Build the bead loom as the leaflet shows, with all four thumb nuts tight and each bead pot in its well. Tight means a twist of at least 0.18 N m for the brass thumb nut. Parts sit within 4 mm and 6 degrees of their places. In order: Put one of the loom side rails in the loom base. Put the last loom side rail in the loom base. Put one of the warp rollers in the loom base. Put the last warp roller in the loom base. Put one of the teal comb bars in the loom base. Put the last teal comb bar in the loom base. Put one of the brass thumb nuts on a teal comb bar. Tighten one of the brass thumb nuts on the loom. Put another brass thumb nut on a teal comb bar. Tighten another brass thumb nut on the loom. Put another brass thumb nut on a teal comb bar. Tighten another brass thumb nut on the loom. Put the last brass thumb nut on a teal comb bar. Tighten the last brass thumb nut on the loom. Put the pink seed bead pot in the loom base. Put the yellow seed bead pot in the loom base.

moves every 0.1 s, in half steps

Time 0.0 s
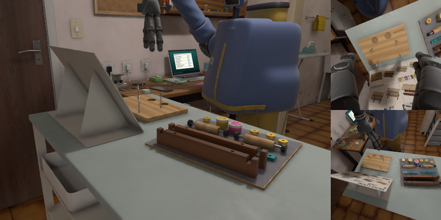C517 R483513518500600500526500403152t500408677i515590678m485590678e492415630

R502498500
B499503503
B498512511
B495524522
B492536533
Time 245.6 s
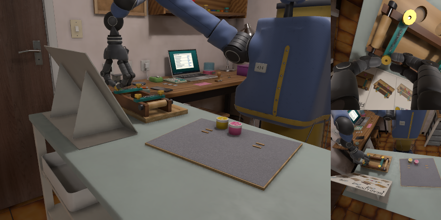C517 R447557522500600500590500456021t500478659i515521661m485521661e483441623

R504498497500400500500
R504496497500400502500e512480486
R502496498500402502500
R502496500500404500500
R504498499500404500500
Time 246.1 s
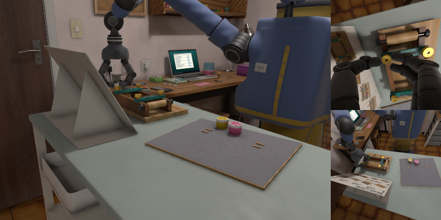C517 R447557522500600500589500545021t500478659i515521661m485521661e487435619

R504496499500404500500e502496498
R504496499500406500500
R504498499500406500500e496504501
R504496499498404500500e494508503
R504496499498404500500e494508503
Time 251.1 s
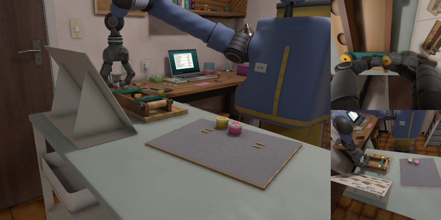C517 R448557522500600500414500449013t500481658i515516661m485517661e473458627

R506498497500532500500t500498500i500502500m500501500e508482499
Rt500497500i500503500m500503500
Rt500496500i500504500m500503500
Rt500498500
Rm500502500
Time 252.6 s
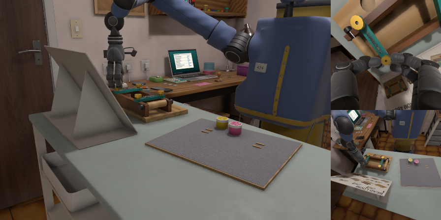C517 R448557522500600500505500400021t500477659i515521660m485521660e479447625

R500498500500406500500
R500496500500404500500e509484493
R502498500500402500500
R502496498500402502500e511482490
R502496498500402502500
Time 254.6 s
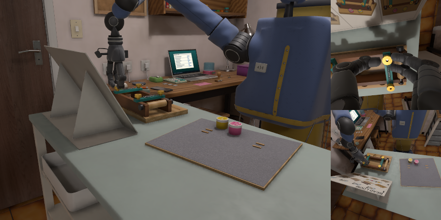C517 R448557522500600500449500586021t500477659i515521660m485521660e488434619

R504498501500406502500e496506501
R504498499500408500500t500503500i500497500m500497500e494506501
R504498499500430500500t500505500i500495500m500495500e488516504
R502498500500454500500m500495500e481526509
R502498502500478500500t500504500i500495500m500500499
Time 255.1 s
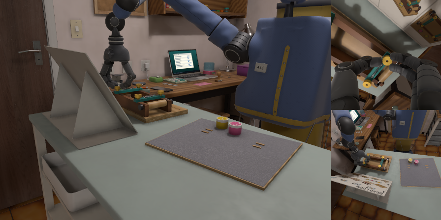C517 R448558522500600500405500532014t500481659i515518660m485519661e486436621

R502498500500494500500t500498500i500499500m500499500
Rt500503498i500497498m500497498
R504498499t500507495i500494496m500493497
R504498499500504500500t500508495i500493496m500492496e490514501
R504498499500536500500t500508496i500492496m500491496e481530507
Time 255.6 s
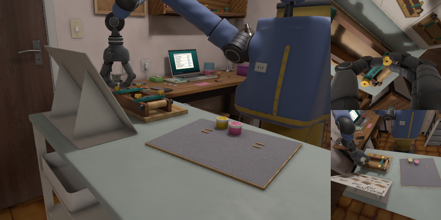C517 R448558522500600500405500530013t500482658i515517660m485518660e485437621

R504496497500576500500t500509496m500490496
R504496497500596500500t500508496
R504498497500600500500m500491496
R504498499500600500500t500507496e485526506
R504498499500600500500
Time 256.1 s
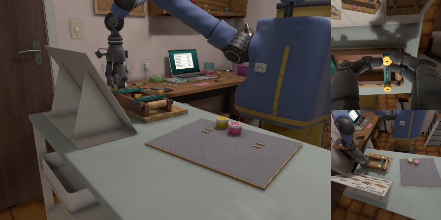C517 R447558522500600500457500590013t500482658i515517660m485518660e481444623

R504498499500600500500i500493496
R504498499500600500500e485524506
R504498499500600500500m500492496
R504498499500600502500t500507496e489520506
R504498499500600502500
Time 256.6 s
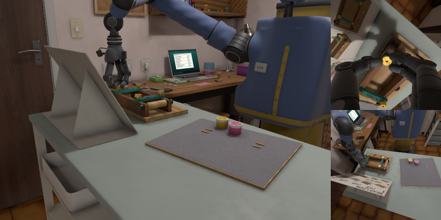C517 R447558522500600500547500588013t500482658i515517660m485518660e478449624

R506498499500600500500
R506498499498600500500e489522506
R506496499500600500500
R506496499500600500500
R506496499500598500500e490518503
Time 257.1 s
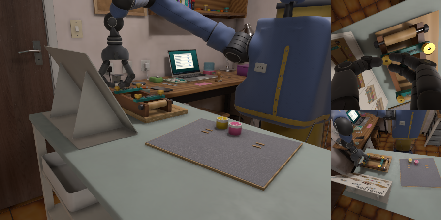C517 R447558522500600500599500516013t500481658i515516660m485517660e475455626

R506496499500596500500
R506496499500596500500e492516501
R504496499500596500500
R506496499500596500500e492516501
R506496497500596500500
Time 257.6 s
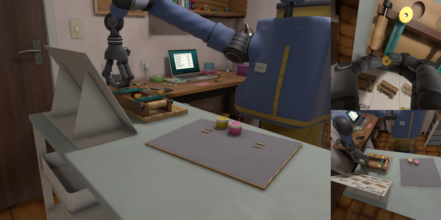C517 R447558523500600500580500440013t500481658i515516660m485517660e474458627

R506496497500594500500
R506496497500594500500e492516503
R506498499498594500500
R506496499498594500500e500502502
R504496499500592500500
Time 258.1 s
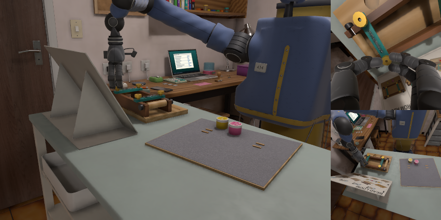C517 R447558523500600500495500400013t500481658i515516660m485517660e472460628

R506496497500590500500e498506498
R506498497500590500500e504490499
R506498497500592500500e506484497
R506496497500594500500i500495497
R504496497498580500500t500503499i500497499m500496499e500502502
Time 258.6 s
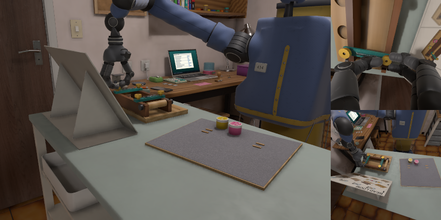C517 R448558522500600500421500438013t500481658i515516660m485517660e473459627

R504498497498554502500t500499500i500499500m500499500e508484499
R504496499500528502500t500498500i500502500m500502500
R504498499500512500500t500497500i500503500m500503500e504494497
Ri500503500
Rm500502500
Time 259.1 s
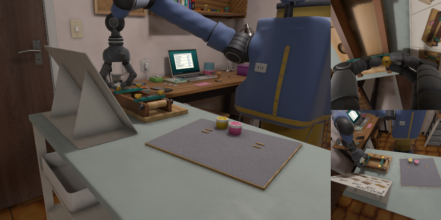C517 R448558522500600500408500462017t500479658i515518660m485519660e475455626

Ri500502500
Ri500502500
R502496500500496500500t500500501
R502492500500482500500
R504492499500464500500
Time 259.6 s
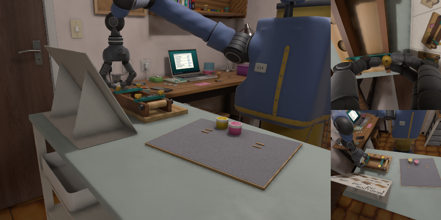C517 R448557522500600500412500453020t500478659i515521660m485521660e475455627

R504494499500438500500e509478495
R502496500500416500500
R502494502500408502500e511480494
R500498502500406500500
R500496500500404500500e507486493
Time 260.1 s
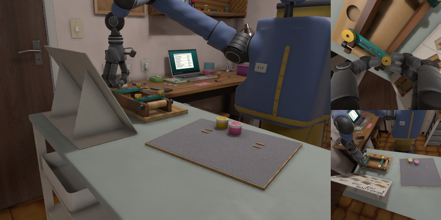C517 R448557522500600500472500404020t500478659i515521660m485521660e478450626

R500496500500404500500
R502496500500402502500e509484493
R502498500500402502500
R502496500500402500500e509484491
R502496500502402500500
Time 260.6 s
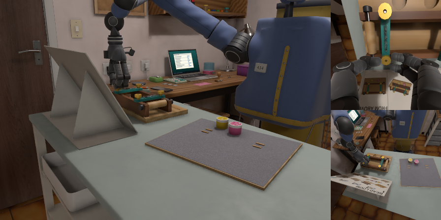C517 R447557522500600500552500415020t500478659i515521660m485521660e481444624

R502496498500402500500e509482489
R502498498500402500500
R502496500500402500500e511482490
R502496498500402502500
R502496498500402502500e513480488
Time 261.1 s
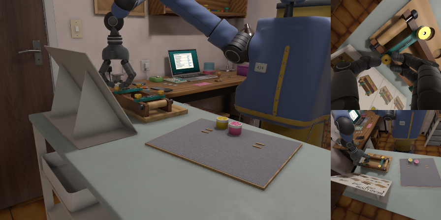C517 R447557522500600500600500499020t500478659i515521660m485521660e484439621

R504498499500402500500
R504496499500404500500
R504498499500406500500
R504496497500406500500
R504496497500406500500e499500496
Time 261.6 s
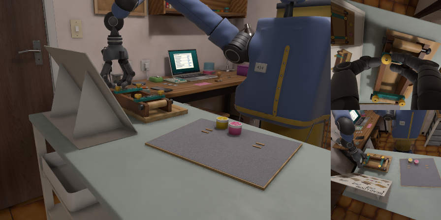C517 R447557522500600500569500572020t500478659i515521660m485521660e488434619

R504496499500406500500e496506501
R504498501500406500500e496506501
R504498499500406500500e496504501
R504498499500406500500e496504499
R504498499500406500500e496506501
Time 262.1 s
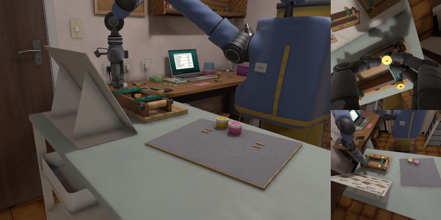C517 R448557522500600500479500598020t500478659i515521660m485521660e488434619

R504498499500406500500e496506501
R504498499500410500500e494508501
R504498499500432500500e487518506
R502500502500458500500e481526511
R502500502500480500500
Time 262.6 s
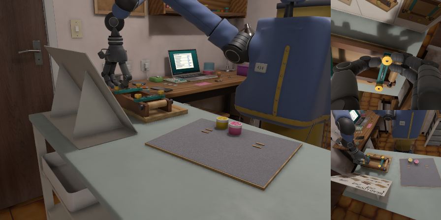C517 R448558522500600500426500567020t500478659i515521660m485521660e486436620

hold
hold
Rt500504500i500496500m500496500
Rt500505500i500495500m500495500
R502498500t500505500i500495500m500495500
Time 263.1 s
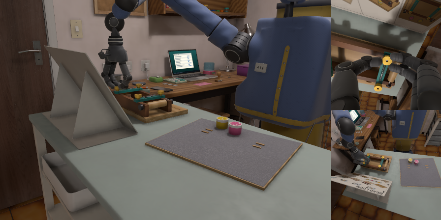C517 R448558522500600500426500567014t500481659i515518661m485518661e486437620

Rt500499500i500500499m500498500
Rt500503497i500496498m500497498
Rt500508495i500492496m500493496
Rt500509495
Rm500493496
Rt500507496
hold
Rt500508496i500492496
R504498499500506500500m500492496e489518506
R502498498500540500500m500493496e477534511
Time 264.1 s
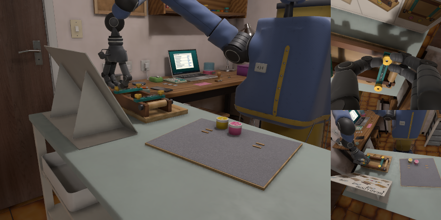C517 R448558522500600500427500568013t500482658i515518660m485517660e485438621

R502498498500576500500i500491496m500492496
R502498498500596500500t500509495i500490495m500491495
R502498498500600500500t500511495m500490495e483526506
R502498500500600502500t500510494
R502498500500598502500i500489495
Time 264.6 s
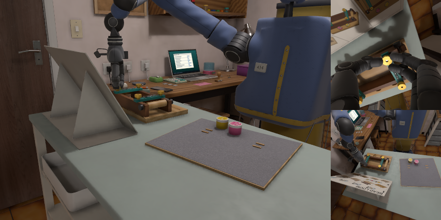C517 R447558522500600500491500600013t500482658i515518660m485517660e480444623

R502498500498598500500e487524508
R502498500498600500500
R504498501500600500500
R504496499500598500500e486524504
R504496499500598500500
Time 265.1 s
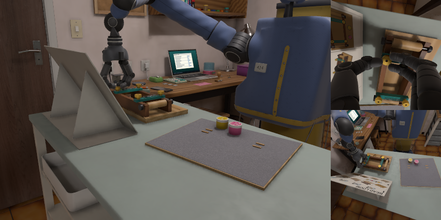C517 R447558522500600500580500560013t500481658i515518660m485517660e478450625

R504496499500600500500e488520504
R504496499500600500500
R504496499500598500500e490520503
R504496499500598500500
R506496499500598500500e491518505
